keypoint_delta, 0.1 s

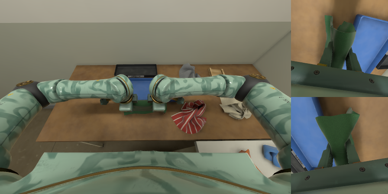R 51 452 241, -3 97 25, 1 25 -97, 27. L -76 451 240, 5 97 25, -1 -25 97, 27. Base. Head 0 58. Camera 546, 0 85 53, 100 0 0

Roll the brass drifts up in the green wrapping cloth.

R500501499500501492500497509 L500500499500503490500499508 B500500500 E500500
